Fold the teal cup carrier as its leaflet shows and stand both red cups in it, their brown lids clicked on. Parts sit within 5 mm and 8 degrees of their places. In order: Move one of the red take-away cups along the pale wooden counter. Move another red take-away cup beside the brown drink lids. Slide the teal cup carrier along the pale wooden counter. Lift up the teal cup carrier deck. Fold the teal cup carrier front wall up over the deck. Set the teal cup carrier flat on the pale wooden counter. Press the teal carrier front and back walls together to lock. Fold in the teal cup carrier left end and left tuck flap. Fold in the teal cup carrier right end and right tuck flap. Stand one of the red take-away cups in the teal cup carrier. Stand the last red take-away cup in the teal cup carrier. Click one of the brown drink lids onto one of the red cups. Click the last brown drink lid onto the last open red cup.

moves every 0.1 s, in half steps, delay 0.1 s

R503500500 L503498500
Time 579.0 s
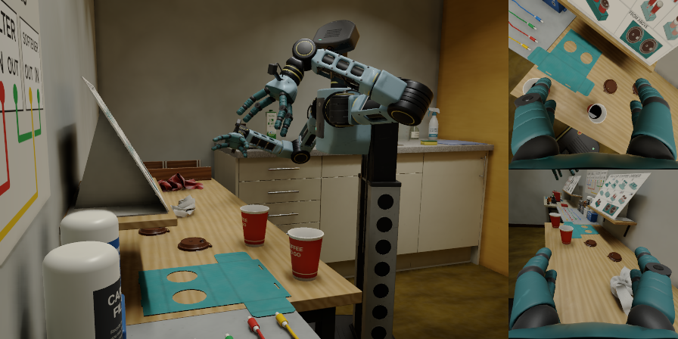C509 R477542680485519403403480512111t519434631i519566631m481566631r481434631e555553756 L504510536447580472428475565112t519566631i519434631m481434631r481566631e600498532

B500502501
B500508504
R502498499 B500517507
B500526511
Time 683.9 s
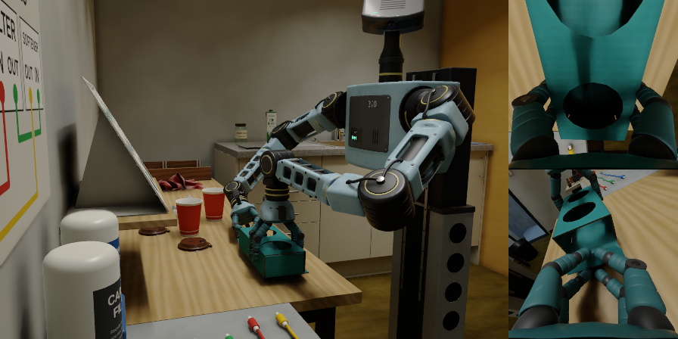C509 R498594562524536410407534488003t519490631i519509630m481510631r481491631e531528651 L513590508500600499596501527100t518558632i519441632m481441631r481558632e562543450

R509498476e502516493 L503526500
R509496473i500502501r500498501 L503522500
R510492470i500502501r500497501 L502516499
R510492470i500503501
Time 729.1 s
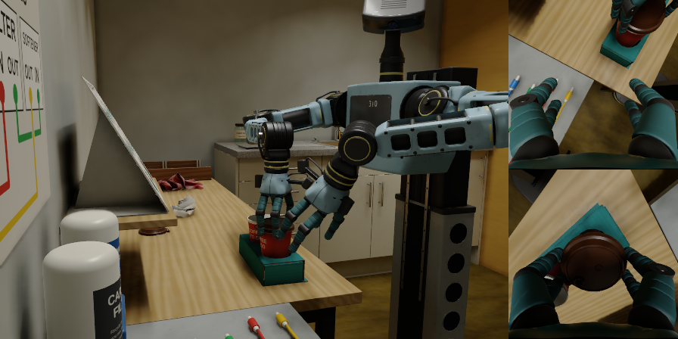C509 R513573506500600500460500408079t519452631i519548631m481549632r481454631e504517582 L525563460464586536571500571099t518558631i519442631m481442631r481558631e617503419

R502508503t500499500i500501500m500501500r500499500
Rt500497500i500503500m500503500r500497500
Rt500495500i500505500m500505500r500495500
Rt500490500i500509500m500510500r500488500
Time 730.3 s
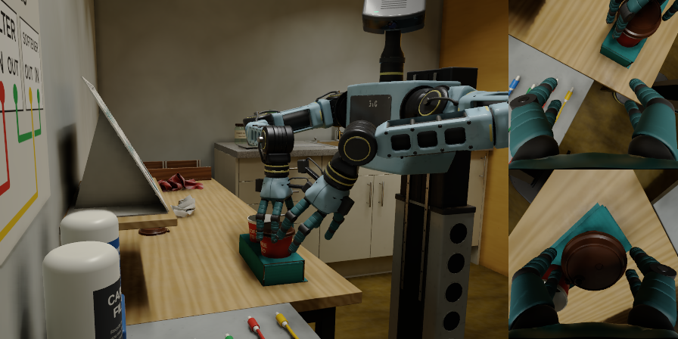C509 R513574506500600500459500409100t519442631i519558631m481558632r481442631e504518582 L525563460464586536571500571099t518558631i519442631m481442631r481558631e617503419

R468422544500532500500e486464541
R453452563500542500500
R444474578500548500500
R437488583500550500500
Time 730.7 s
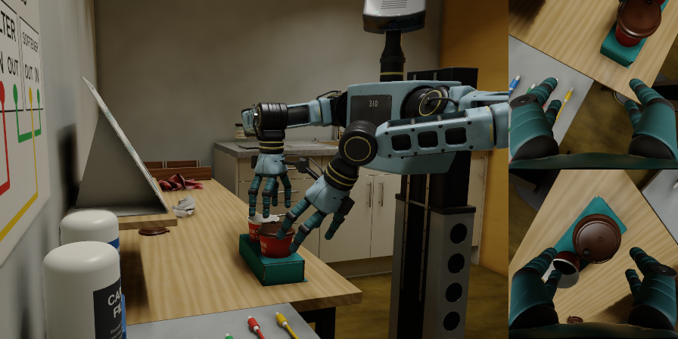C509 R508561511500600500447500415100t519442631i519558631m481558632r481442631e502512588 L525563460464586536571500571099t518558631i519442631m481442631r481558631e617503419

R437496586500550500500
R437500586500550500500
R437504586500550500500
R438508587502550499500
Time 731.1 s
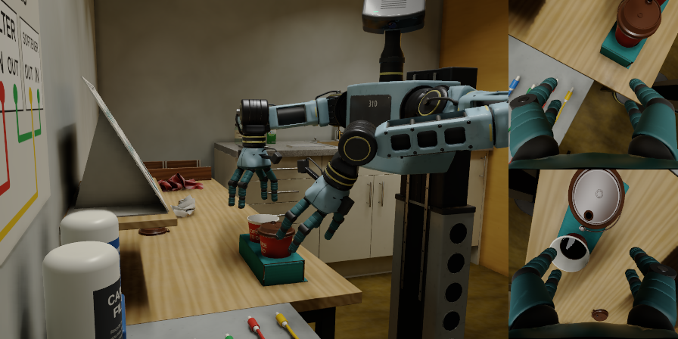C509 R499559523500600499428500431100t519442631i519558631m481558632r481442631e501512601 L525563460464586536571500571099t518558631i519442631m481442631r481558631e617503419

R438510587503550500500m500499500e509496568
R438512587501550502500
R438514587501550502500
R438514587500550500500
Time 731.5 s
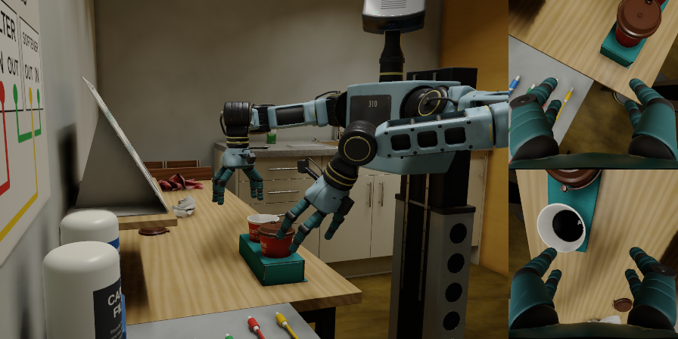C509 R487561538500600500410500457100t519442631i519558631m481558632r481442631e502512613 L525563460464586536571500571099t518558631i519442631m481442631r481558631e617503419

R440516586500550500500
R440518586500550500500
R441520585501550502500
R440522586501550502500
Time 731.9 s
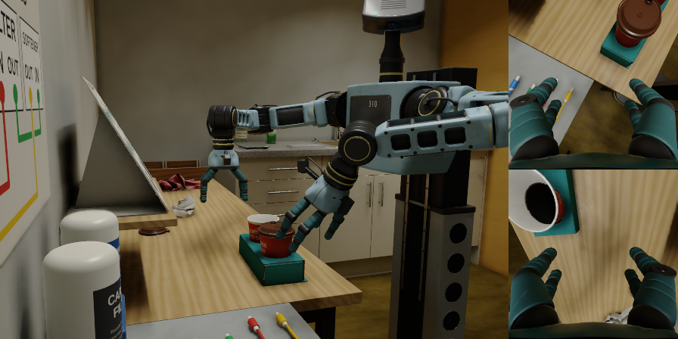C509 R477564551500600499401500484100t519442631i519558631m481557632r481442631e505513623 L525563460464586536571500571099t518558631i519442631m481442631r481558631e617503419

R441522585501550502500
R442524586500550500500
R442522586500550500500e515498529
R442524586501550502500e514500525
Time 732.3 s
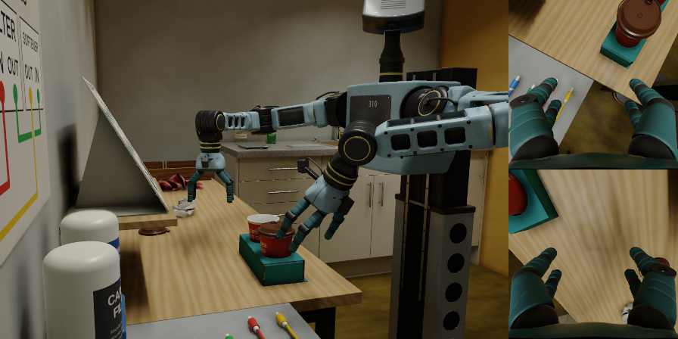C509 R467567565500600500401500512100t519442631i519558631m481557632r481442631e508514629 L525563460464586536571500571099t518558631i519442631m481442631r481558631e617503419

R442524586501550502500e509496518
R441526585501550502500e508500514
R441526585501550502500t500501500i500499500
R441528585501550502500r500501500
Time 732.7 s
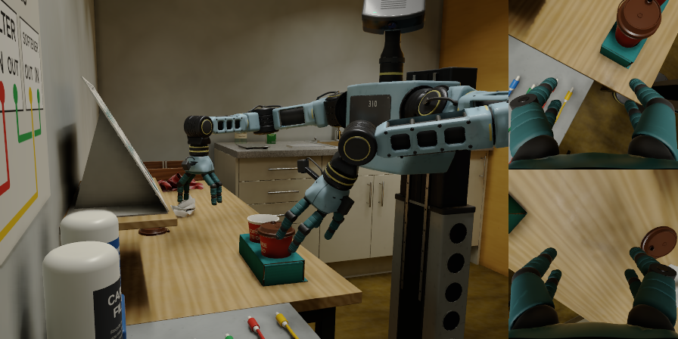C509 R457572578500600500408501540100t519442631i519558631m481557632r481442631e510513633 L525563460464586536571500571099t518558631i519442631m481442631r481558631e617503419

R443530583501550502500
R444532582501548502500
R446534581501548502500
R448542577501550502500
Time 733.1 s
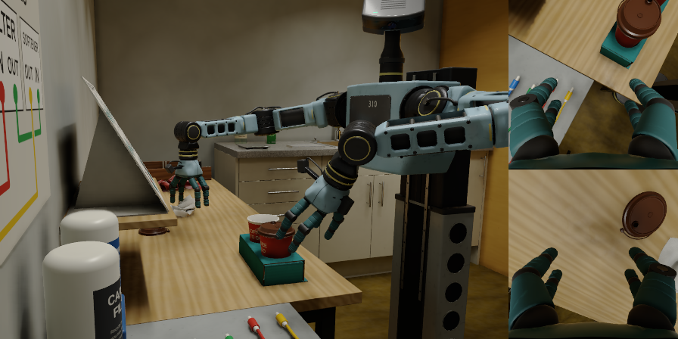C509 R447577592501600500423501564098t519443631i519557631m481557632r481443631e511515633 L525563460464586535571500571099t518558631i519442631m481442631r481558631e617503419

R453546571501548502500
R467536550500534503500
hold
hold
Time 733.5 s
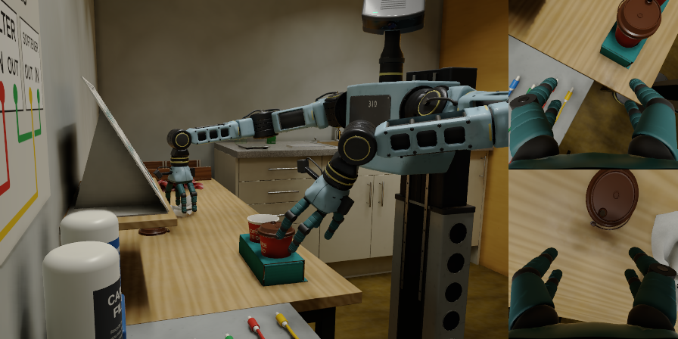C509 R439583603501600500442501581098t519443631i519557631m481557632r481443631e509517630 L525563460464586535571500571099t518558631i519442631m481442631r481558631e617503419

R501502502501502502500
hold
R502500499
hold
